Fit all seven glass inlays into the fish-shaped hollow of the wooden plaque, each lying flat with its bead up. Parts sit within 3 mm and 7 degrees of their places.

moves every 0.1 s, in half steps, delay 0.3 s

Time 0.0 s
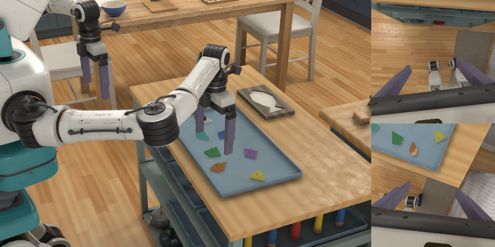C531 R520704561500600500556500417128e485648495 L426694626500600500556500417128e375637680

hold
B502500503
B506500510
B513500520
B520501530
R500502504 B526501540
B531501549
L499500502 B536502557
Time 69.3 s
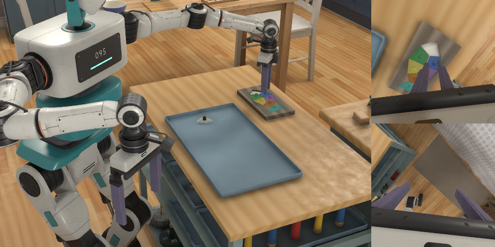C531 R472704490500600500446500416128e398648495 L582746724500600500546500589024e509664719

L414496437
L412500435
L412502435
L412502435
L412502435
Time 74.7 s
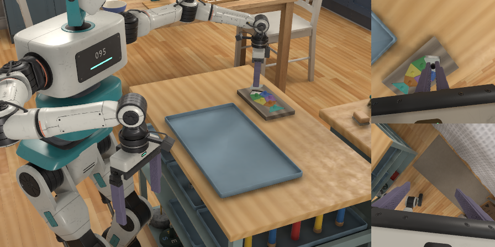C531 R472704490500600500446500416128e398648495 L574745730499600500516500599012e501661729

L500516500
L500520500
L500518500
L500516500
L500512498
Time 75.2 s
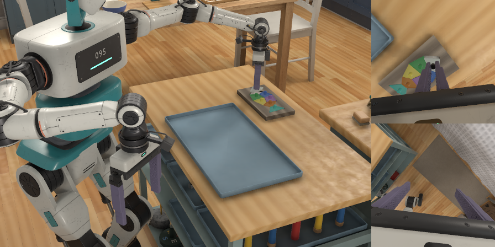C531 R472704490500600500446500416128e398648495 L574748730500600500516500599012e501662729

L500510500
L500508502
L500506502
hold
hold
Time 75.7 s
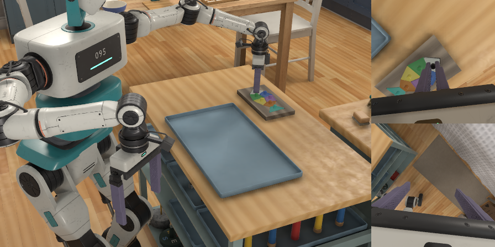C531 R472704490500600500446500416128e398648495 L574752730500600500516500599012e502663728

L500502500500500500512
hold
hold
hold
L500496500
L498476500
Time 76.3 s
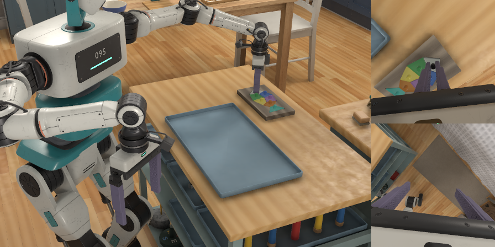C531 R472704490500600500446500416128e398648495 L574752730500600500516500599023e502663728

L498450500
L494424498
L488408496
L482402491
L480404489
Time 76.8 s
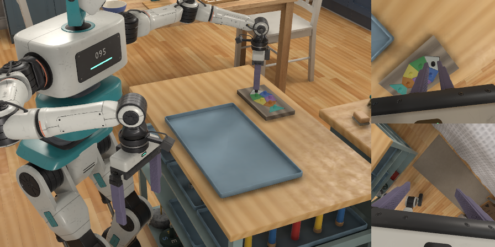C531 R472704490500600500446500416128e398648495 L574742730500600500516500599024e500660730

L480418491
L482436493
L490464496
L498488498
hold
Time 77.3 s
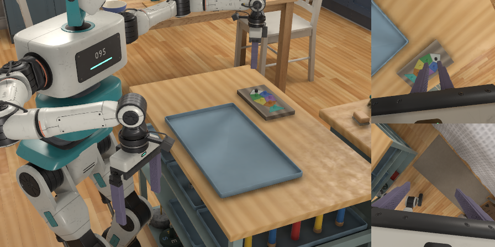C531 R472704490500600500446500416128e398648495 L569720728501600500516500599024e494658735

hold
hold
hold
L500500500
hold
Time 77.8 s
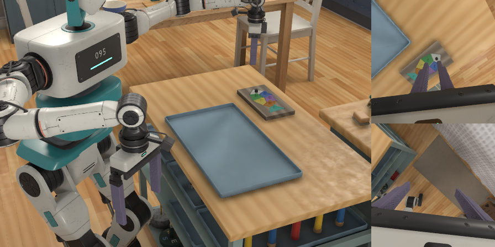C531 R472704490500600500447500416128e398648495 L568717728500600500516500599024e494658735

hold
hold
hold
hold
hold
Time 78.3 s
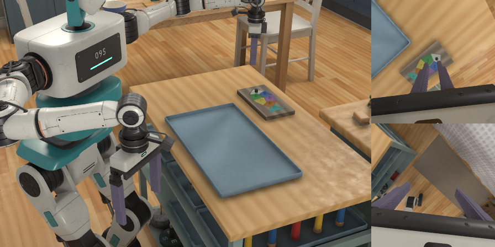C531 R472704490500600500446500416128e398648495 L568717728500600500516500599024e494658735

done
